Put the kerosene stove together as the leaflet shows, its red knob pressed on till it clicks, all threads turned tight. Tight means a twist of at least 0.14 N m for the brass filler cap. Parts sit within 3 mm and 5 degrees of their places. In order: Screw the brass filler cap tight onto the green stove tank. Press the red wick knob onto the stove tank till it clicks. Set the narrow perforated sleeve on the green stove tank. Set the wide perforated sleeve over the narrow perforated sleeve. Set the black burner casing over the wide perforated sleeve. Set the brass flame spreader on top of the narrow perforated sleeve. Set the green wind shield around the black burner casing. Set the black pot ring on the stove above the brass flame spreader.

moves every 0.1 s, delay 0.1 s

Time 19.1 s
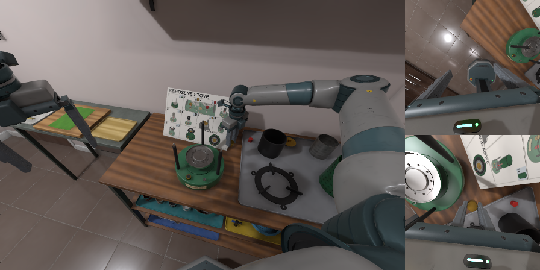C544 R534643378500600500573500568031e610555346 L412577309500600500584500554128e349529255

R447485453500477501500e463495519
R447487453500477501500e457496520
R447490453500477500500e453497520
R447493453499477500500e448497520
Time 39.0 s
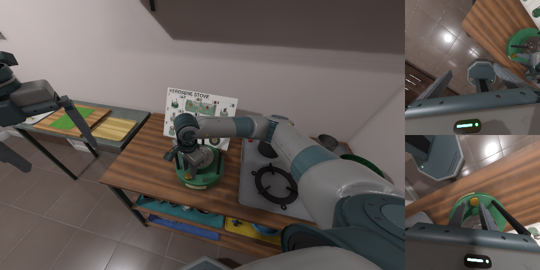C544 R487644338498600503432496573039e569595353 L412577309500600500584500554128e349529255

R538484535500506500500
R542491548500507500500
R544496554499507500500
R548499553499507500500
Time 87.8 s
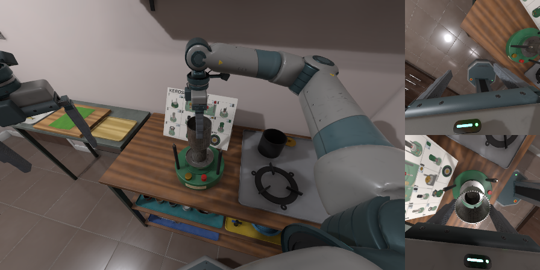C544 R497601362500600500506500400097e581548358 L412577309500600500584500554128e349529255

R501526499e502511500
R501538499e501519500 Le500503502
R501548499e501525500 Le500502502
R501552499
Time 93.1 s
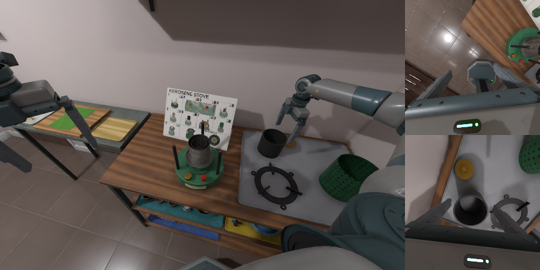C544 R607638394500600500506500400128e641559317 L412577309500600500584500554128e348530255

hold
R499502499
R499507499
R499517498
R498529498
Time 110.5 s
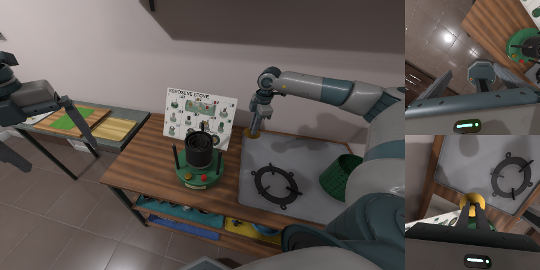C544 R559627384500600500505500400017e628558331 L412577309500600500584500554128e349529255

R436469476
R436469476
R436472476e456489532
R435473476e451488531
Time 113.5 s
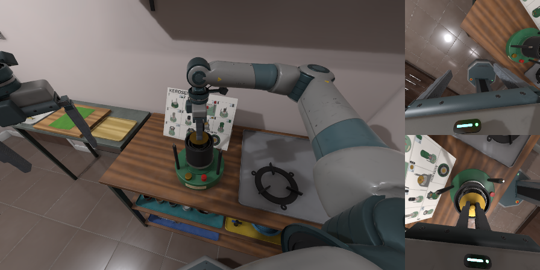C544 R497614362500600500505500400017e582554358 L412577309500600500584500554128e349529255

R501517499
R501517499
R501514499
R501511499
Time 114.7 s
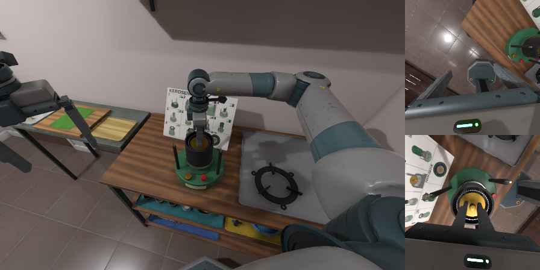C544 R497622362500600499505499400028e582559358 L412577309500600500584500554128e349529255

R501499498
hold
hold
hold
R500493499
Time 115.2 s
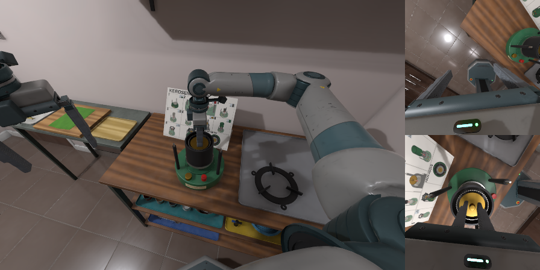C544 R497622362500600499505499400028e582559358 L412577309500600500584500554128e349529255

R501486499
R504475499e502485500
R510469498500502500500e506481498
R525472495500506500500
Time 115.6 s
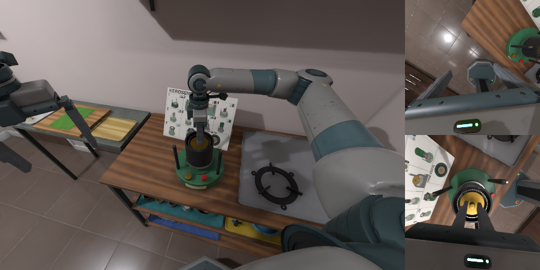C544 R498618362500600499505499400028e582557358 L412577309500600500584500554128e349529255

R541481492500510500500
R557492490500514500500
R566500488500516500500
R571504486500517500500
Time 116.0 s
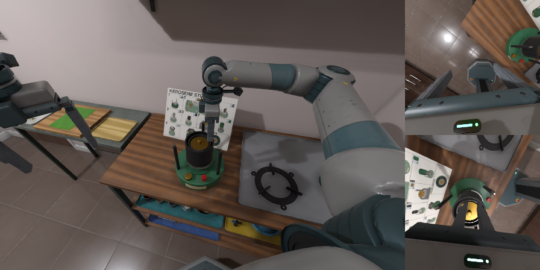C544 R511613360499600499494499400028e593553354 L412578309500600500584500554128e349529255

R573505485500517499500
R573504483500516499500
R572504483499516499500
R572504482499515499500
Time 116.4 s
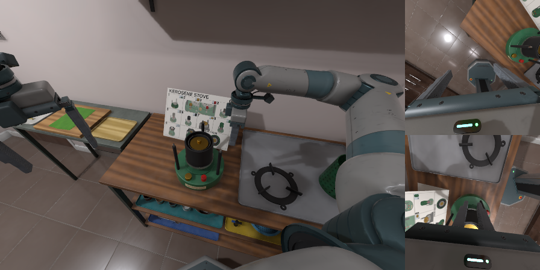C544 R534614356499600500475500403028e615555343 L412578309500600500584500554128e349530255

R572504482499515499500
R572504481500516499500
R572504481500516499503
R572505481500516499500
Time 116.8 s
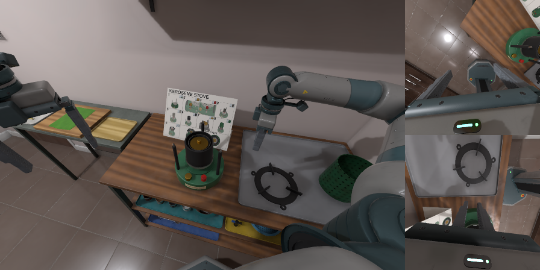C544 R557616350499600500458499409030e635555324 L412578309500600500584500554128e349530255

R572505482500516499500
R572504482500516499500e538497428
R572504482501516499500e533498427
R571504481501516500500e528499427
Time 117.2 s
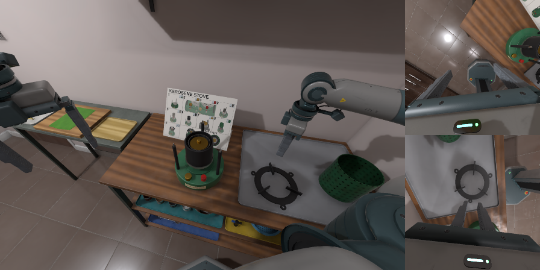C544 R581618345499600500443499418031e650554301 L412577309500600500584500554128e348529256

R571505481500516500500e522499429
R571506481500515500500e517500432
R571507481500515499500
R572506481500516499500
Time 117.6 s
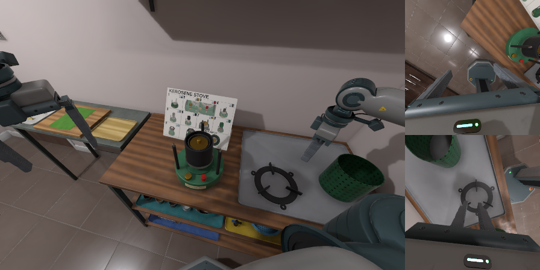C544 R604620340499600500429499429031e658553277 L412577309500600500584500554128e348529256

R572505481500516499500
R572504481500517499500e503499448
R570504481500517499500
R565509482500516499500
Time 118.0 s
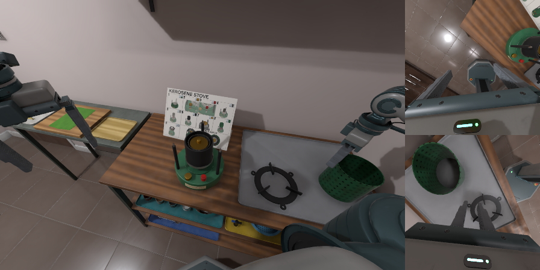C544 R627622334499600500417499444031e661552257 L412577309500600500584500554128e348530256

R556514484500514499500
R539517489500510499500
R522517494
R509512497e500503498
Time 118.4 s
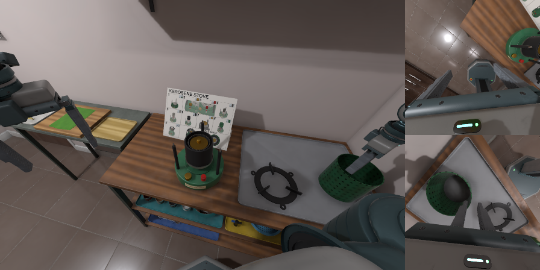C544 R644626330499600500410499456031e660552247 L412577309500600500584500554128e348530256

R503506498e500503500
Re500502500
hold
hold
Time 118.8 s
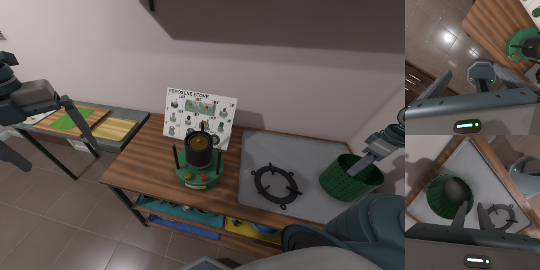C544 R646629329500600500410499457031e660552246 L412577309500600500584500554128e348529256

hold
hold
R499498499
R498498499
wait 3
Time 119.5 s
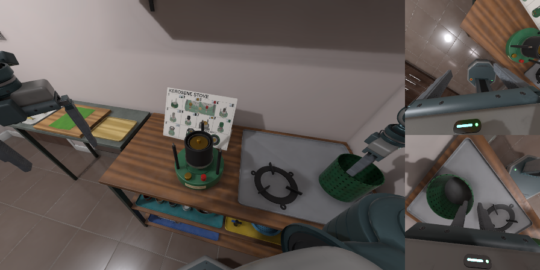C544 R646628329500600500410500457031e660552246 L412577309500600500584500554128e348529256

R499504498
R499510498501500500492
R499519498
R500525498500500500496e501506503
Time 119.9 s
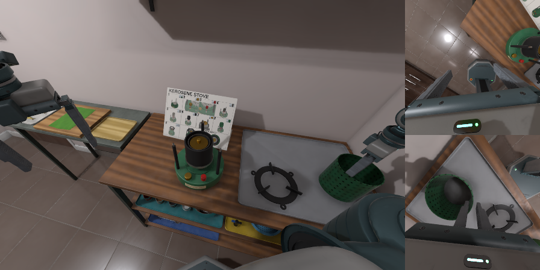C544 R645630329500600500410500457023e660552246 L412577309500600500584500554128e348529256

R500524498500500500500
R499519499
R499511499
R499506499
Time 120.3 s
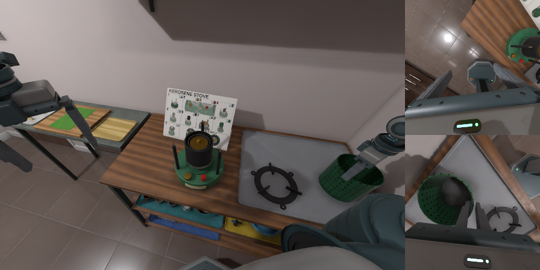C544 R646638329500600500410500457019e660554247 L412577309500600500584500554128e348530256

hold
hold
hold
R499499499500500500481
hold
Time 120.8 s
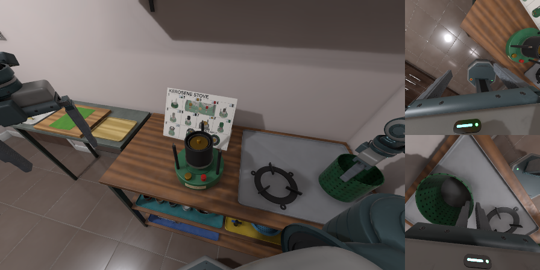C544 R646640329500600500410500457019e660554247 L412577309500600500584500554128e348530256

hold
hold
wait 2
R499492498
R497486499
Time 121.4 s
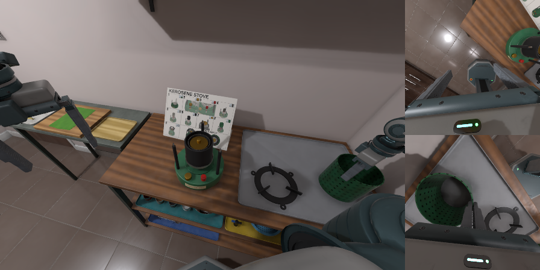C544 R645640329500600500410500457004e660554247 L412577309500600500584500554128e348530256

R489476501500498500500
R477470504501495499500
R460468507501492499500e501500515
R445471510500489499500
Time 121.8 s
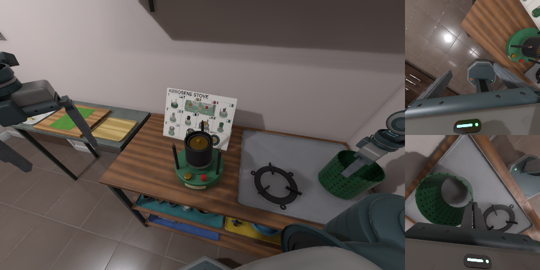C544 R641633330499600500411499455004e660553247 L412577309500600500584500554128e348530256

R436474512500487500500
R432477513500486500500
R431477512501487500500e497502548
R431477512501487500500e495504553
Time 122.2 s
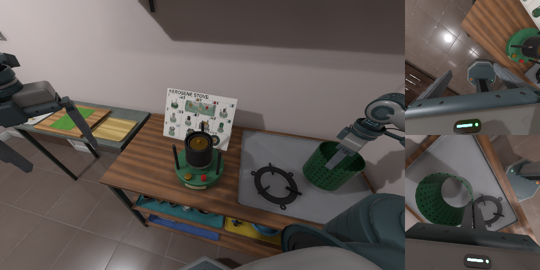C544 R621625334500600499418500443004e661553257 L412578309500600500584500554128e348530256

R431476512501487500500
R431476512500487500500
R431477513500487500500
R430478513500487500500
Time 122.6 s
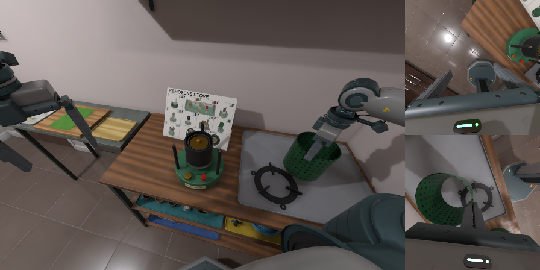C544 R599617339500600500427500432004e659553275 L412577309500600500584500554128e348529256

R430478513501487500500
R430478512501487501500
R431476512501487501500
R432474512500487500500e458493572
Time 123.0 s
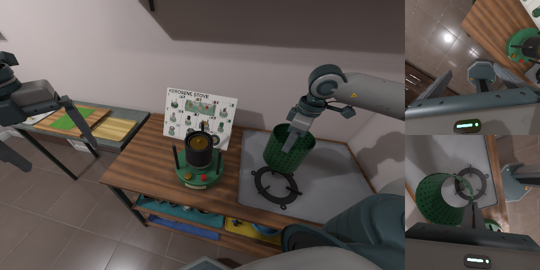C544 R576611343500600500438500422004e651553299 L412577309500600500584500554128e349529256

R433471512500487500500
R434467512501487500500
R436463511501487500500
R438460511501487500500
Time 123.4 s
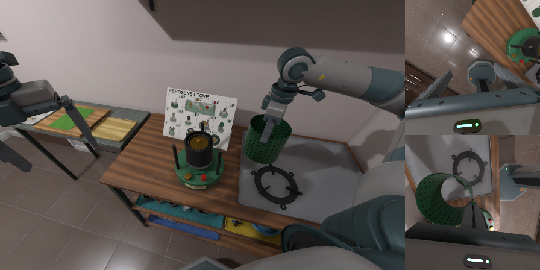C544 R555602347500600499450499413004e637551322 L412577309500600500584500554128e349529256

R440457510501487500500
R441455508501486500500
R442454505501485500500e441471539
R442454502501483500500e444461531
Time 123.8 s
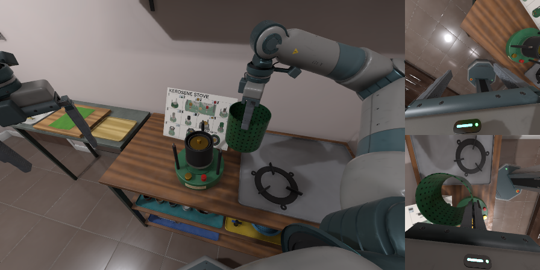C544 R536588351500600499464499407004e619544339 L412577309500600500584500554128e349529255

R441458496501480500500e443459526
R440463490501478501500e443454519
R440472483501476501500e443462517
R443481479501476501500e444472515
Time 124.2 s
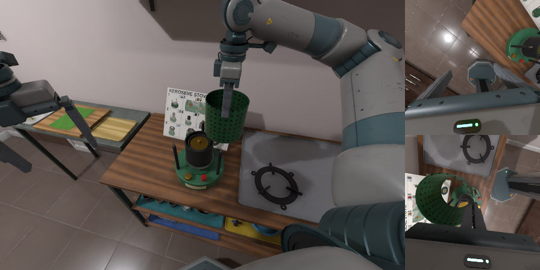C544 R516576350500600499486499401004e601532348 L412577309500600500584500554128e349529255

R451496478501479500500
R461508481501482500500
R475516487
R487518492501494501500
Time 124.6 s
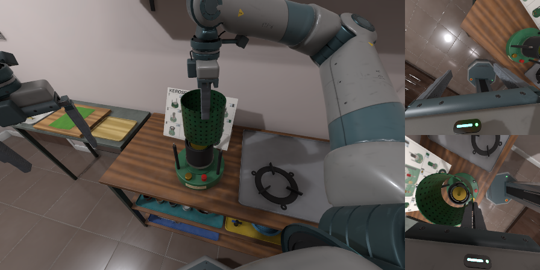C544 R501575344500600499509499400004e585525353 L412577309500600500584500554128e349529255

R496514496
R500510498
R501505499
hold
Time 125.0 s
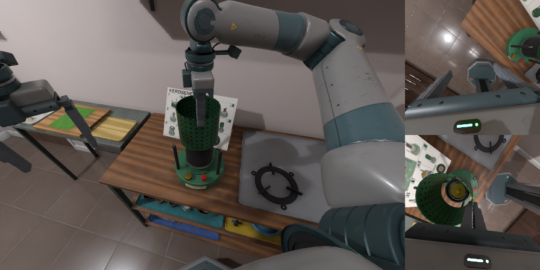C544 R499580343500600499512500401004e581528355 L412577309500600500584500554128e349529255

hold
hold
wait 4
R502498499
hold
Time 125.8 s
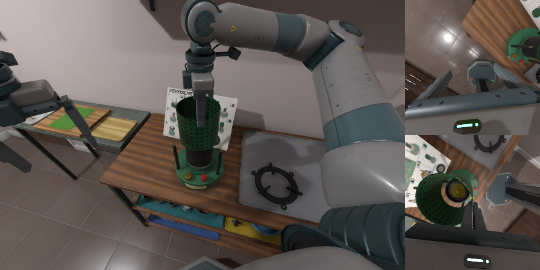C544 R499580343500600499512500401004e581528355 L412577309500600500584500554128e349529255

hold
hold
hold
R501505498502500500500
R501513497
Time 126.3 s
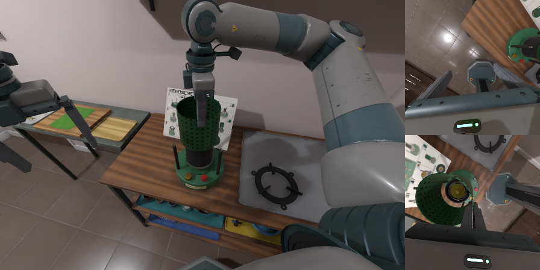C544 R499580343500600499512500401004e582528355 L412577309500600500584500554128e349529255

R501528497502500500500
R501543497
R501557498501500500500e501531506
R501565499e501536506
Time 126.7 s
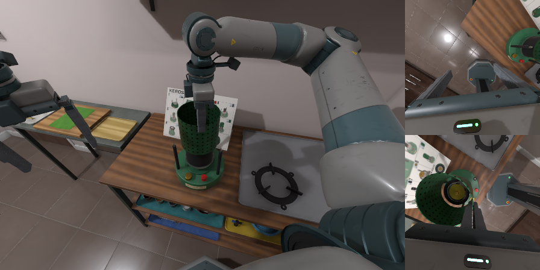C544 R499588343500600501512501401004e582532356 L412577309500600500584500554128e349529255

R501568499e500538505
R501565498e499538504
R501554498
R501541499
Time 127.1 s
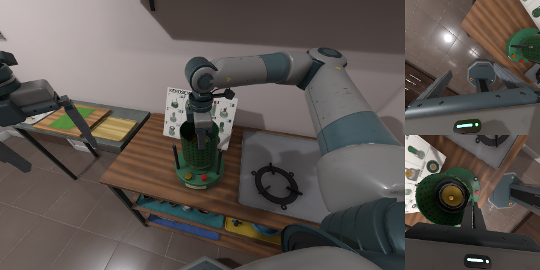C544 R499610342500600501512501401004e582544357 L412577309500600500584500554128e349529255

R501528500
R500520501
R500514500
R500511500
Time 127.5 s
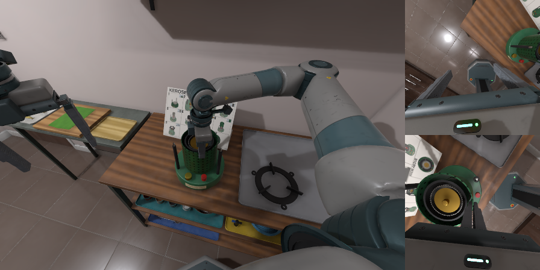C544 R499621343500600501513501401004e583551358 L412577309500600500584500554128e349529255

hold
hold
hold
hold
